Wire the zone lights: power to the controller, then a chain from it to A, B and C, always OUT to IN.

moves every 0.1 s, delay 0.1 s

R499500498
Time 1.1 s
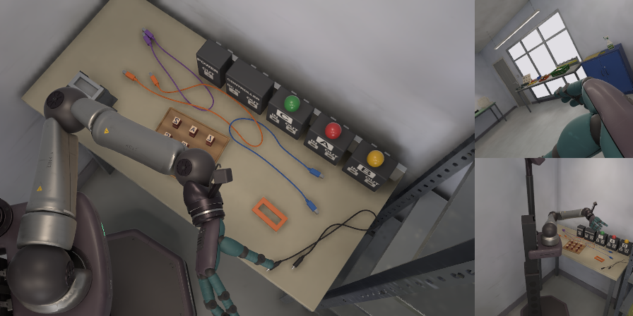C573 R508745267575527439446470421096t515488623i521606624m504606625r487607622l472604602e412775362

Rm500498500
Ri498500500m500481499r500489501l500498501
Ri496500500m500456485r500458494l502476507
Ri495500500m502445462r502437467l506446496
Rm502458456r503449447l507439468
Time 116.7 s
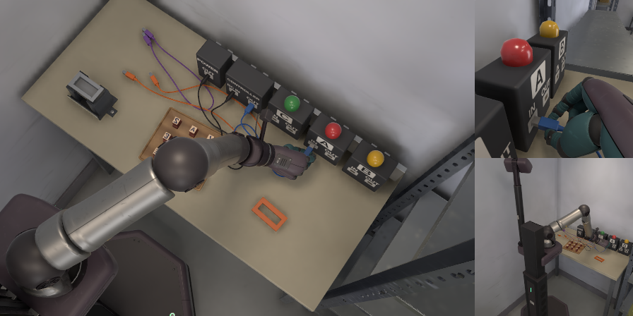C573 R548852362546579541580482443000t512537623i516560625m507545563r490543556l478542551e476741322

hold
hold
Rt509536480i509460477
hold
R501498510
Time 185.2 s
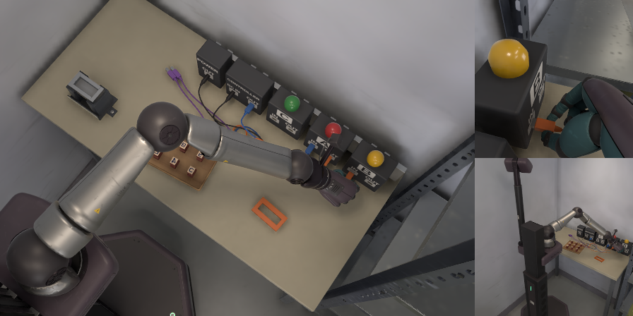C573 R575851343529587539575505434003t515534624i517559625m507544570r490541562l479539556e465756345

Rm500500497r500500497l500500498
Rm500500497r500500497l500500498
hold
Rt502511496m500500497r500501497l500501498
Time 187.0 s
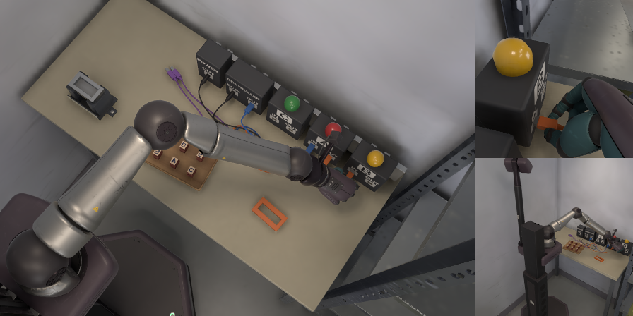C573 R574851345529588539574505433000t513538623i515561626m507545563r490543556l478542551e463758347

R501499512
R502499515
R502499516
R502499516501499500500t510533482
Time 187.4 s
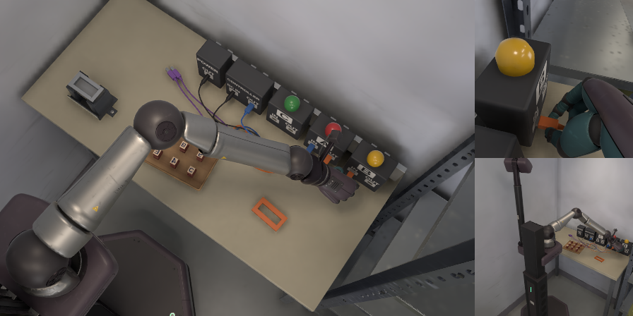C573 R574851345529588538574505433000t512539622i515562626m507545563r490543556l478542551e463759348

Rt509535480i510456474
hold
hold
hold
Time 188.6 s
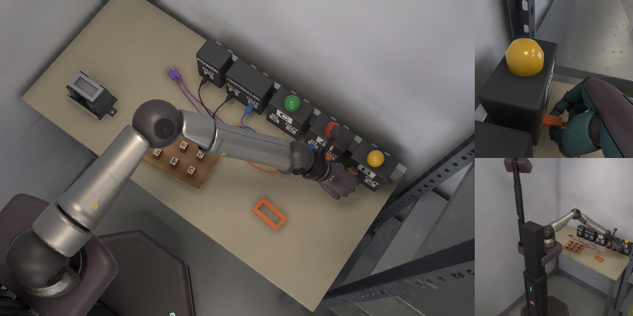C573 R575851348529588538573505432000t509544620i515567626m507545563r490543556l478542551e462761349

hold
R500499508
R500499503
R500499499
R500499497
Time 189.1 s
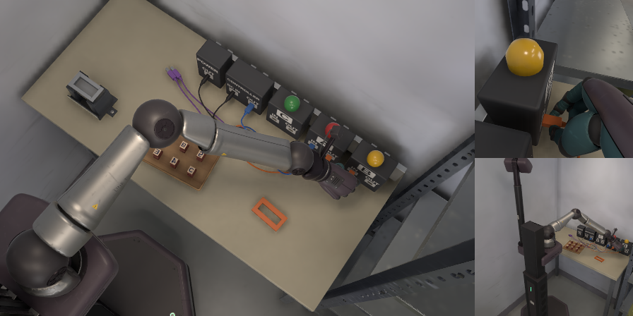C573 R575851347529588538574505432000t509544621i515566626m507545563r490543556l478542551e462761349

R500499496
R499499497
R500499499
R501499501t507525487i507463484
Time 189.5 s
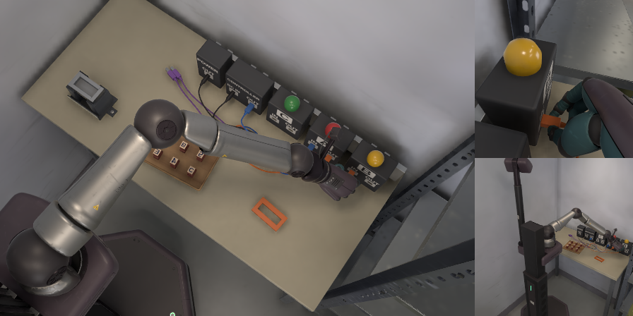C573 R575851347529587539574505433000t510543621i515565626m507545563r490543556l478542551e463759348

Rt502509497i502487497
Rt500499500i500502500
Rt501499500i500505500
Rt501497499i500506499
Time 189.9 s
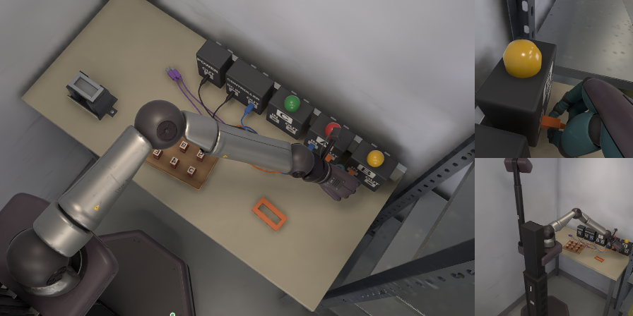C573 R575851347529587539574506433000t509540622i515566626m507545563r490543556l478542551e463759348

Rt503488501i500506499m500499505r500499502l501498502
Rt505485502i500501500m500500506r500498506l501498505
Rt504490502i500497500m500500507r500500505l500499504
Rm499500506r500499503l500499503
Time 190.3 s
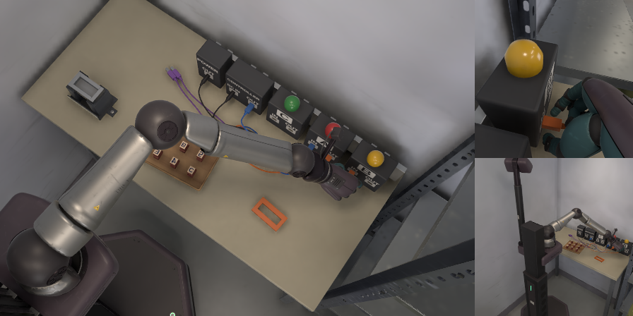C573 R575851347528587539574506433015t513528623i515571625m507544568r490541560l479540554e463759347

Rt501500501m500499504r500500502l500500502
Rm500500503r500500502
Rm500500502r500500502l501500502
R499498499r500500502
R498497498r500500502l500500502
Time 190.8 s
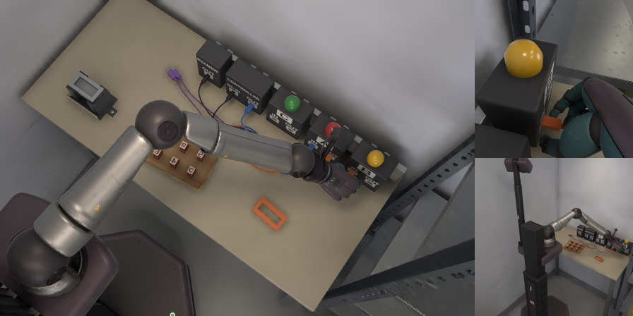C573 R575851347528587539574506433014t515527624i515568625m506543574r490541564l478539558e463759347

R496494496r500500502l500500502
R492488492
R488481489r500499501
R481476489501498499500
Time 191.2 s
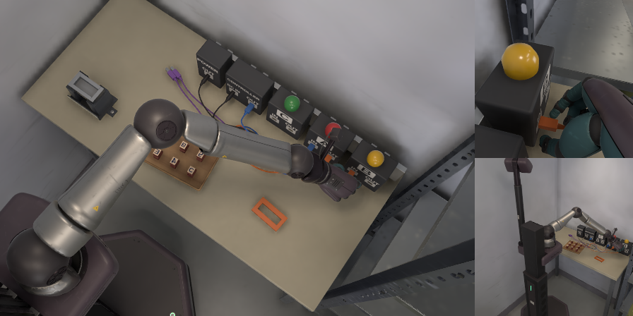C573 R574849346528587539574506433014t515527624i515568625m506543574r490541566l478539560e463756347

R473475493503495497500t500493500i500506500
R463480501505491496500
R455485512507487494500
R448490525509483493500e522444423
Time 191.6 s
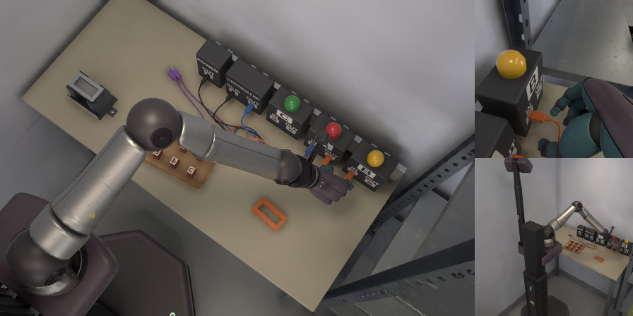C573 R565842344529585544578506438022t515521624i515573625m506543574r490540566l478539560e463740340

R445492535511479492500e524462422
R443493542512477492500
R443494544513477493500
R442495544512477495500
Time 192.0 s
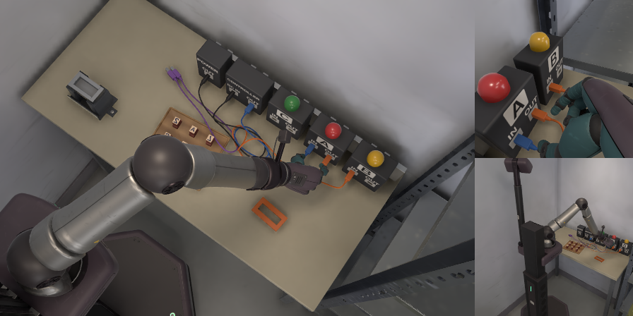C573 R548840354524578558590504457024t515520624i515574625m506543574r490540566l478539560e470725317

R442497542510477497500
R442498542508477498500
R443499541506477499500
R443500541504477499500
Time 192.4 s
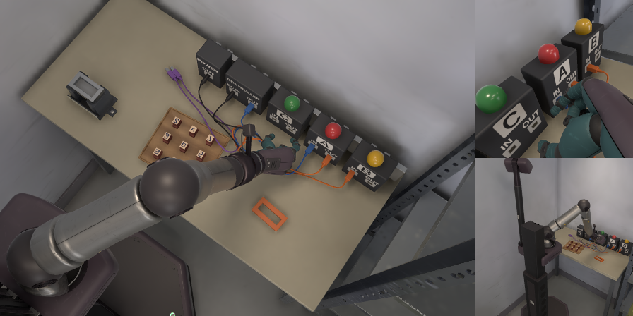C573 R529839369511570570598503481024t515520624i515574625m506543574r490540566l478539560e473724307

R443500541503477499500
R443501541501477500500
R443501541499477500500
R444502541497477499500
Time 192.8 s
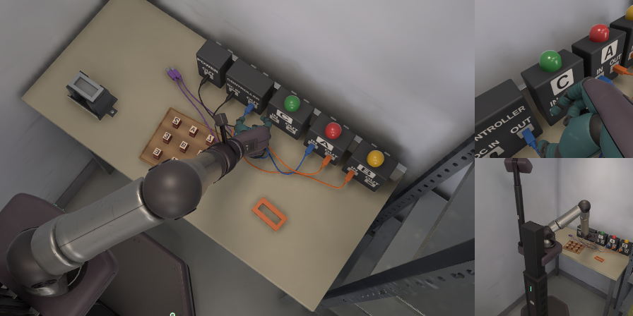C573 R510839382493569573600503506024t515520624i515574625m506543574r490540566l478539560e474725306

R444503542496477498500
R444504542494477498500
R444506542492477497500
R443508543490478495500
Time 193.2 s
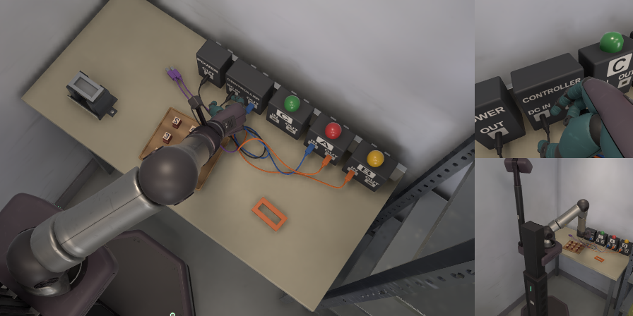C573 R492841396477572565595502531024t515520624i515574625m506543574r490540566l478539560e473726313

R443511543487478493500
R443514543485478490500
R444515542484479489500
R448515539485480489500
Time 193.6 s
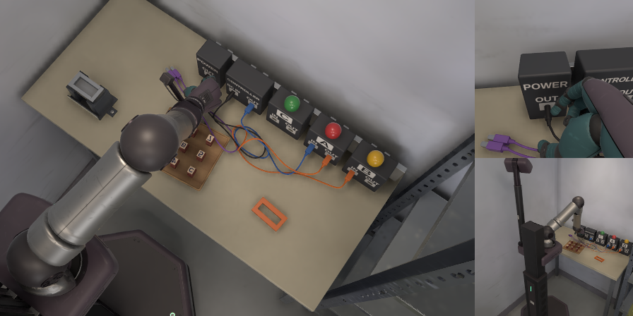C573 R473845409469583547584501554024t515520624i515574625m506543574r490540566l478539560e464725327

R454513534487483489500
R465509526491487491500
R475506518494491493500
R486503509
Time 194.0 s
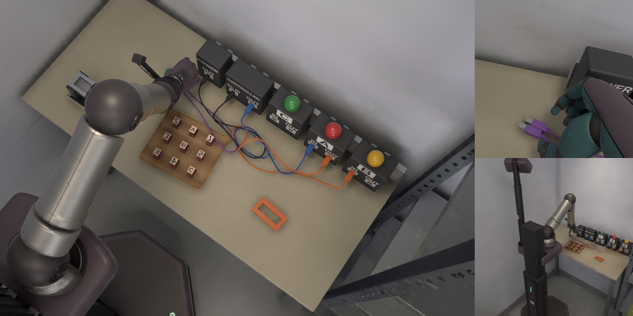C573 R459850420472591529573500568024t515520624i515574625m506543574r490540566l478539560e448725343

hold
hold
R499499499500499500500
hold
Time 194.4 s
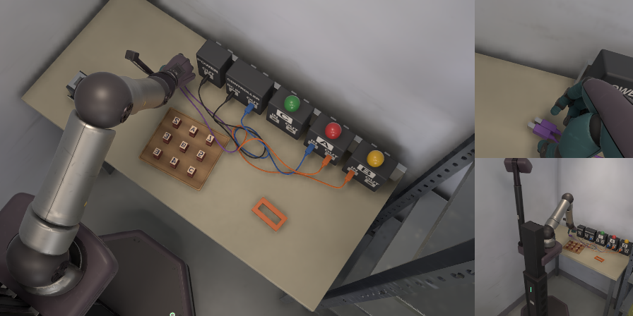C573 R457850421474593527571500570024t515520624i515574625m506543574r490540566l478539560e443725346

R500499499
hold
R501502499
R502506501
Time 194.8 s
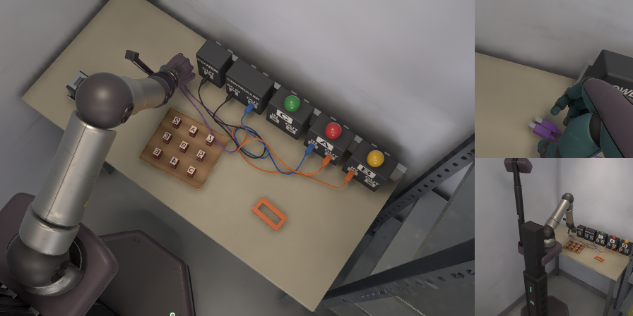C573 R456850421473593526570500571024t515520624i515574625m506543574r490540566l478539560e444725346

R504512503
R506518505
R506521505
R504521504
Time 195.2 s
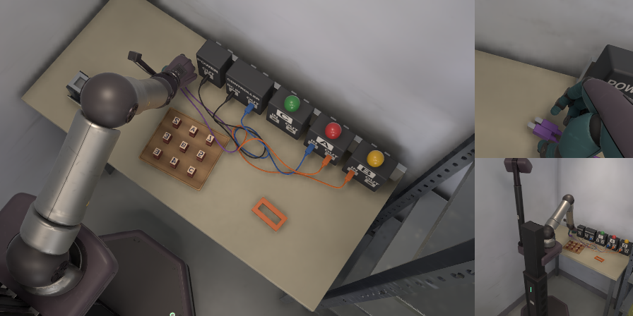C573 R458855423473593526570500571024t515520624i515574625m506543574r490540566l478539560e445729348

R502517502
R500513500
hold
R500504499
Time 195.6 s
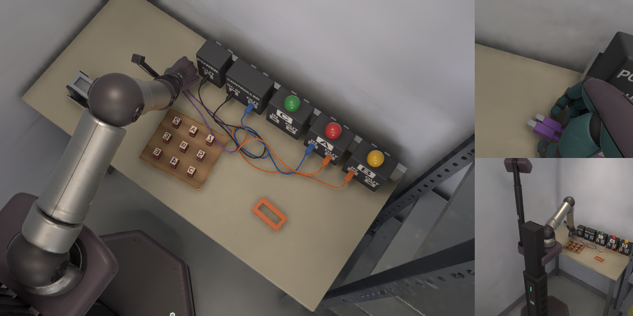C573 R458860424473593526570500571024t515520624i515574625m506543574r490540566l478539560e447734350

R500501499
hold
Rt501505500i500495500
Rt500505500
Rt500505500i500495500
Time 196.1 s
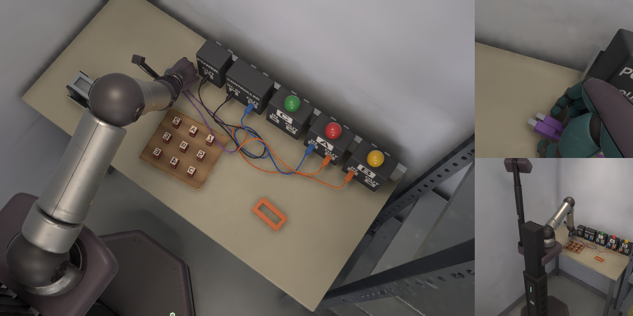C573 R458861424473593526570500571023t515520624i515573625m506543574r490540566l478539560e447735351

Rt500505500i500495500
Ri500495500
Rt500504500i500495500
Rt499505500i500495500
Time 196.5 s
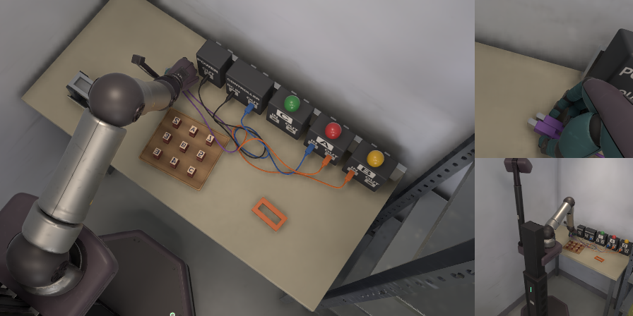C573 R458861424473593526570500571014t516526624i515567626m506543574r490540566l478539560e447735351

Rt500502499i500498499
Rt500506498i501494498m500500499r500500499l501500499
Rt500509497i501491497m500500497r500500497l501500497
Rt500509498i501492498
Rm500500497r500500497l501500497
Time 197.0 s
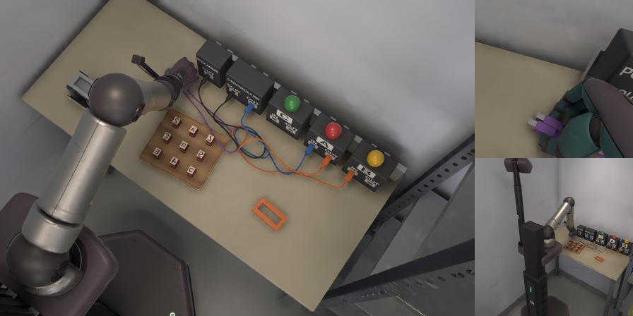C573 R458861424473593526571500571012t516527624i516564625m506544573r490540565l479539559e447735351

Rm500500497r500500497l501500497
Rm500500497r500500497
Rt500507498m500500497r500500497l500500498
Rm500500497r500500497l500500498
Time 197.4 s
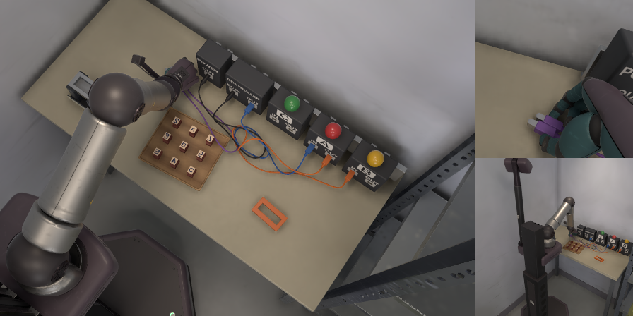C573 R458861424473593526571500571011t515528624i515565625m506544569r490540561l479539555e447735351

Rm500500497l500500498
Rm500500497r500501498l500501498
Rm500500497
Rm500501498r500501499l500501499
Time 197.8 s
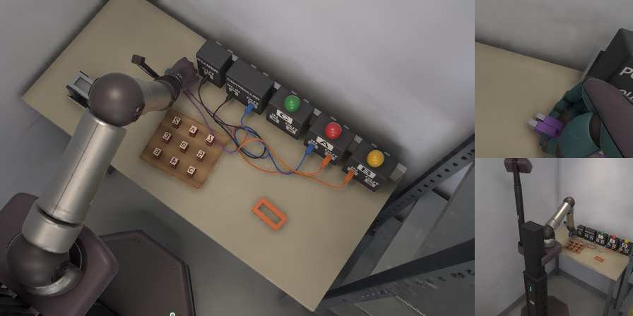C573 R458861424473593526571500571011t515528624i515564625m507544565r490540558l479540552e447735351

Rm500501498r499501499l500501499
Rt501508499m500501499l500501499
Rr500501499l500501499
Rr500501499
Rr500502499
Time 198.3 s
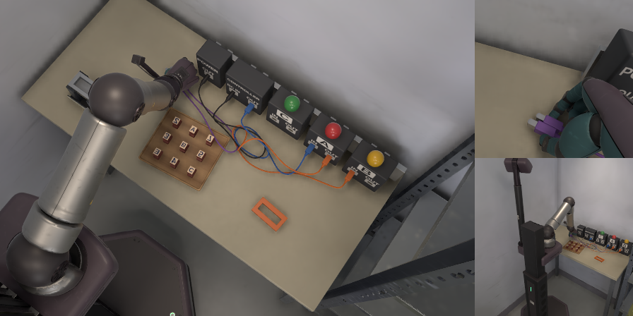C573 R458861424473593526571500571012t515528624i515565625m507545563r490542556l478541551e447735351

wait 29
R499499499
R497499499
R492498500501500501500
R486497500
R481497501502500502500
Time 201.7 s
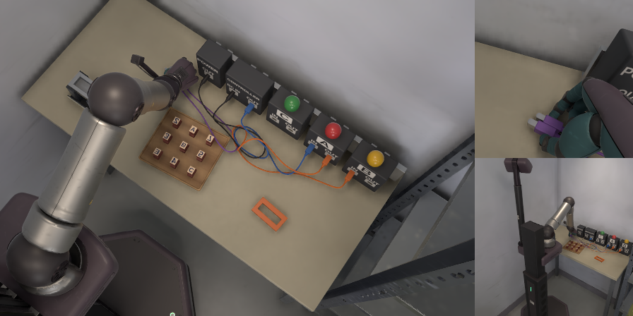C573 R457861424473593527570500571012t515528624i515565625m507545563r490543556l478542551e446735351

R477498501502500502500t502508498
R476499502503500503500
R476500502503500503500
R480501501t501507498
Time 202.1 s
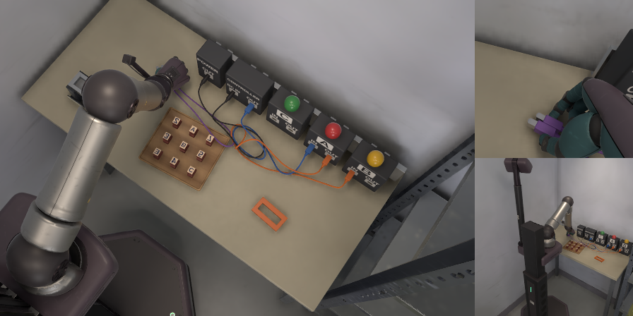C573 R451860425471591529570500571012t516528624i515565625m507545563r490543556l478542551e444734352

R485501500502500502500t500507498
R490501500t500504499i500496499
Rt500500501i500501500
Rt500498500i500502500
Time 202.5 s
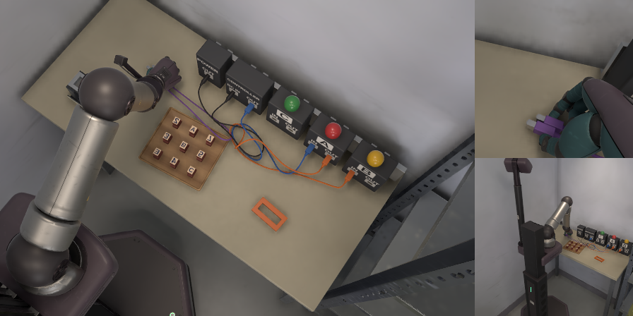C573 R445861425469590530571500571012t516528624i515565625m507545563r490543556l478542551e442735353

R499499499t501496500i501504500
Rt500492500i500508500m500499503r500499502l500499501
Rm500499507r500497503l501497503
Rm500498507r500499505l501498505
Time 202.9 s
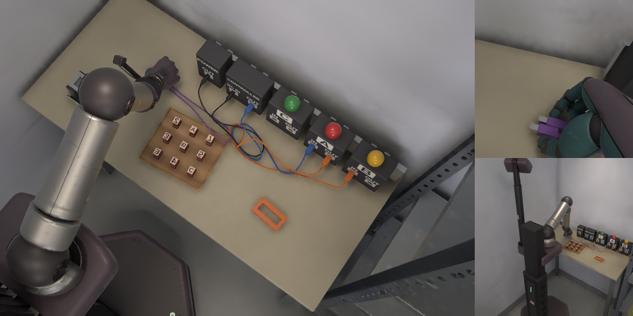C573 R444861425469590531570500571019t516524624i516570625m507545563r490543556l478541551e442735353

Rt499498500m500499507r500499503
Rm500500505r500500502
Rr500501504l500501503
Rr500500504
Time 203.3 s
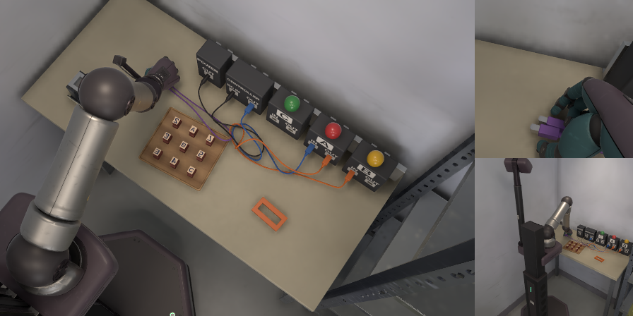C573 R444861425469590531570500571024t516519625i515574625m507543572r490541561l479539556e442735353

Rr500500503l500500503
hold
Rm500500501r500499501
R500497497
R499493495r500499501
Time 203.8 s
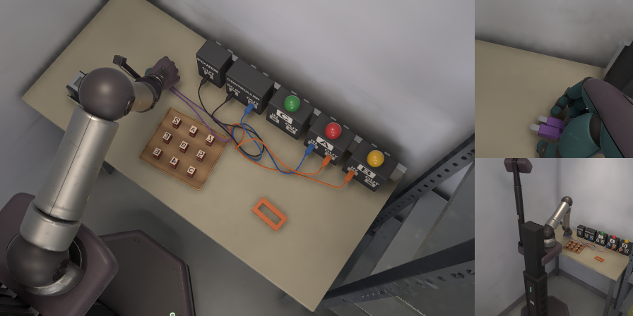C573 R444861425469590531570500571025t515519625i515574625m507543574r490541565l478539559e442735353

R499486491
R498480487
R498477486
R497479487
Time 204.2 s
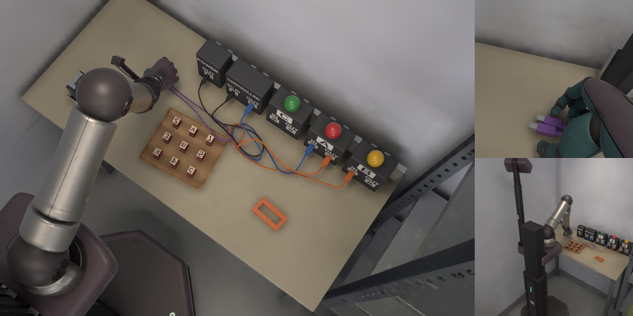C573 R444857423469590531571500571025t515519625i515574625m507543574r490540566l478539559e442732351

R498484490
hold
hold
hold
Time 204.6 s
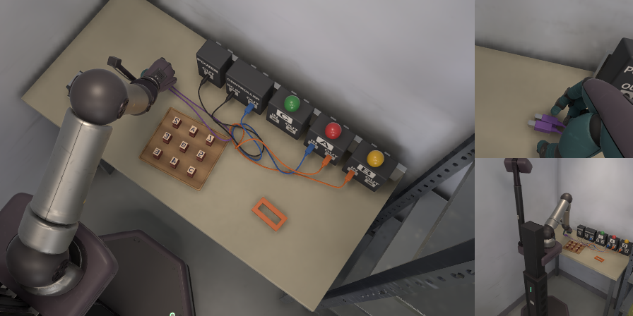C573 R443852420469590531571500571025t515519625i515574625m507543574r490540566l478539559e441726348

hold
hold
hold
R501499498
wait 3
R503502497501498500500t500506500i500495500e509504498
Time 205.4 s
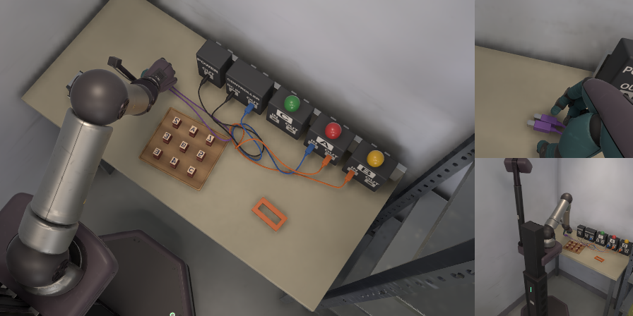C573 R443852420469590531570500571025t515519625i515574625m507543574r490540566l478539559e441726348

R506505495502496501500e520508494
R509508493503493503500i500495500e533513488
R510509492503492504500e541517483
R510509491503492504500t500506499i500493499m500500498r500500499l501500499
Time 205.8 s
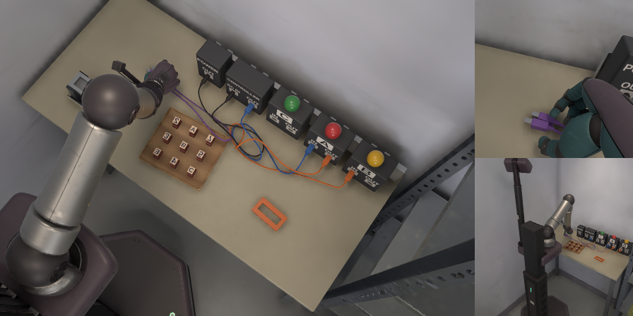C573 R445854419466589531567500574017t515525625i515570625m507543574r490540566l478539559e446728347

R509508492503493503500t500502499i500497499m499500500r500501500l501500500
R506508494502495502500t500507499i500494499m500500498r500501499l500500499
R503508497t500498501i500502501m500500501r500500501l500500501
R501509499t500498501
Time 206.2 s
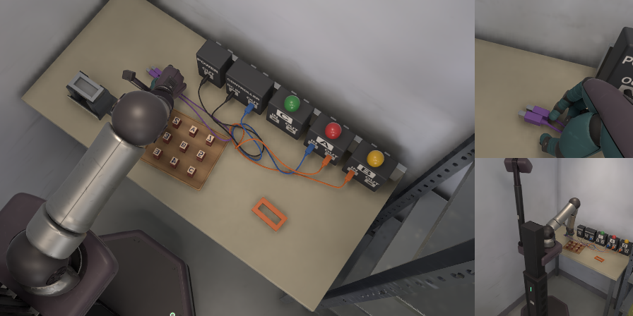C573 R448857417461587530561500579009t515530624i515564625m506543573r490541565l479539559e458733341

R500509499
R501510499
R500509498
R495507495
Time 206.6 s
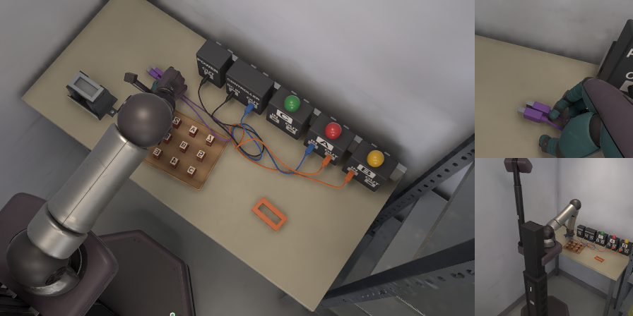C573 R448860417460587530561500579013t515527625i515567626m507543574r490540566l479539560e460736341

R490504493
R485501494
R482500496t499498500
R479500498
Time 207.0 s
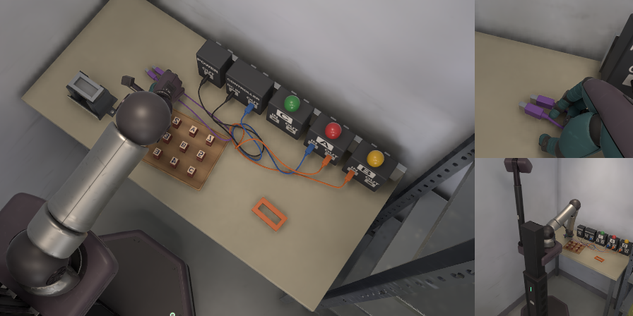C573 R445861415461587530561500579013t516528624i515568626m507543574r490540566l479539560e459737343

R480500499
R485496500t499498500i499499499
R493492501
R501486503501500501500
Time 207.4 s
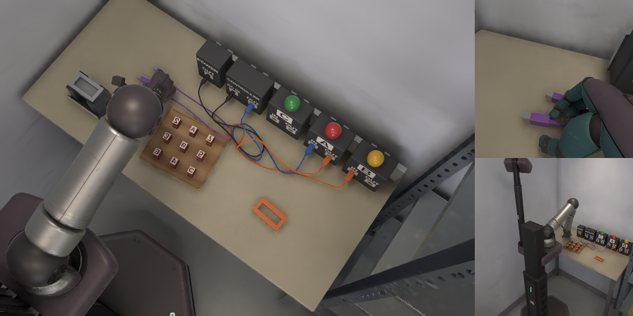C573 R440861415460587530561500579014t515526624i515567625m507543574r490540566l479539560e455736345

R508482505502501501500t500501500i500501500
R515481507503502503500t500501500
R519482510503503504500
R520484510503504504500
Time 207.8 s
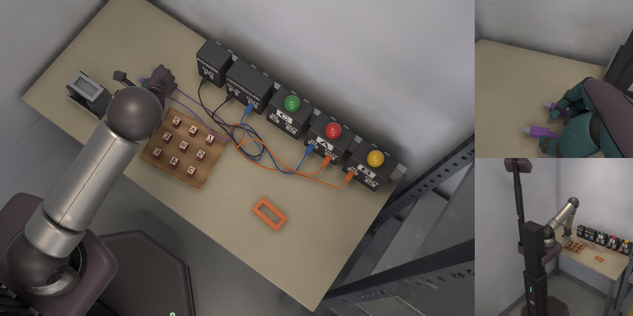C573 R442856418459585532562500578014t515526624i515567625m507543574r490540566l479539560e456733343

R518487508503503503500
R511491505
hold
hold
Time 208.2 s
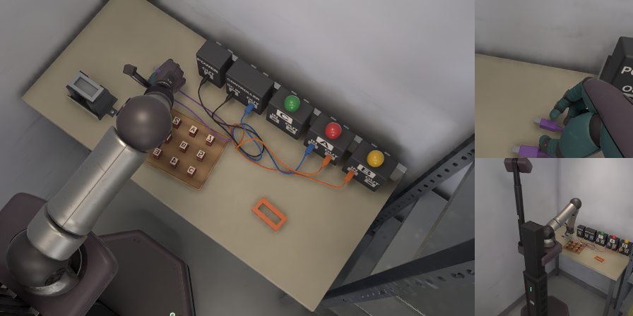C573 R447852420458583536564500577014t515526624i515567625m507543574r490540566l479539560e460733339

hold
hold
R500503499504500497500t500505500i500497500
R499506499508500493500
R498511499512500490500t500505500i500496500
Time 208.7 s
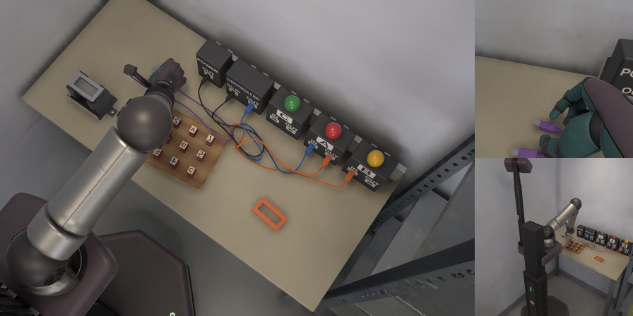C573 R448852421459583538564497576011t515528624i515566625m507543574r490540566l479539560e460733339

R498512500514499488500t500503500i500496500
R499513499515499488500t500502500
R499512499514499489500t500503499
R499511499511500491500t501507498i501494498m500500498r500500498l500500498
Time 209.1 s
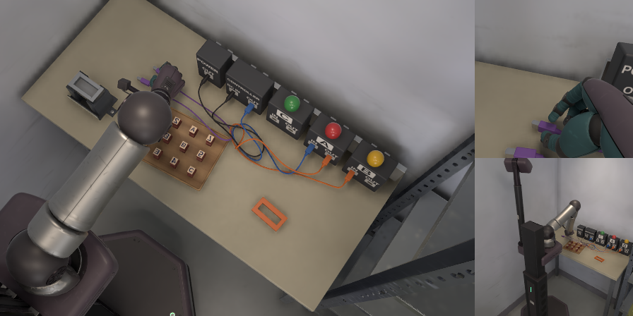C573 R447856422469581550562478575005t515532624i515562625m507543574r490540566l479539560e459739343

R499511499508500493500t500501500i500499500m499500500r499500500l500499500
R500509499t500504499i500496499m500500499r500500499l500500499
R500508499502500499500t500506498i501494498m500500497r500500497l500500498
R501505500t500509497i501492497l501501497
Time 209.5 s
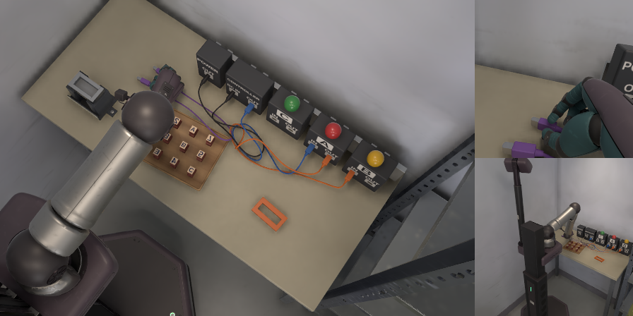C573 R448859422475578557560467573000t515537623i516559624m506543573r490540565l479539559e460746347

R502505502m500500497r500500497
R503505503m500500497r500500497l501501498
R504505504498500501500i501495499m500500497l500500498
R505505505496500502500t500502500m500500497r500500497l500500498
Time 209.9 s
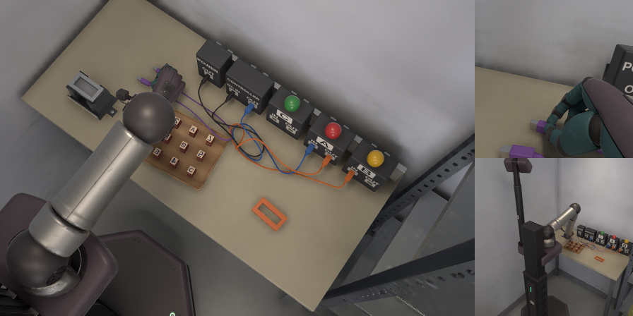C573 R448859423474578558560466572000t516542621i517555622m507544569r490540561l479540555e460747347

R506506506494500504500m500500497r500501497l500500498
R506506507492500506500m500500497l500501498
R506507507490500508500t499501500i500498500m500500497r500501498l500501498
R506507507488500510500t498500500i499501501m500501498
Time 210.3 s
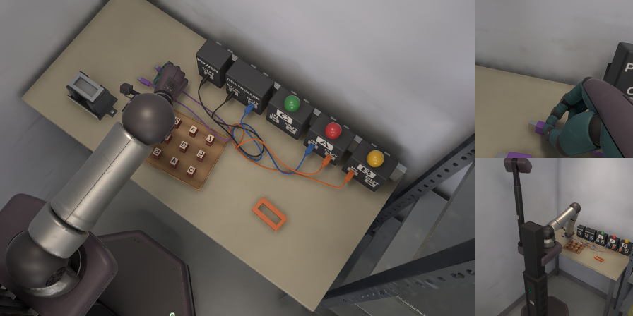C573 R450859425471579553561472574000t517541622i517553623m507544565r490541558l479541553e460746346

R506508507486500511500t498499500i499503501r499501499
R506508507486501511500t498498500i498505502m500500501r499501501l500500501
R506509506487501510500t498498501i498507503m500500503r500501502l500499502
R506509505489501507500t498501500i499506503m500500504r500500503
